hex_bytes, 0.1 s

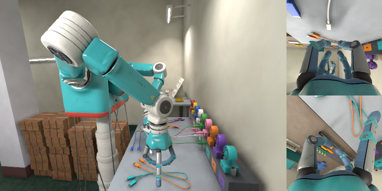R 40 333 446, -1 100 1, 99 1 -13, 13, tips 0 -13 111, 90 0 114, 0 13 111, -92 0 112. L 34 390 728, 11 71 -70, 62 50 60, 28, tips 0 21 123, 20 0 123, 0 -20 123, -20 0 123. Base. Camera 465, -1 19 98, 100 5 0

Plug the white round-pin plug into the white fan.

800800800800800800E4C80080080080080080080080080080080080080A7F77FC800800800C48800800800800800800800800800800800800800800800
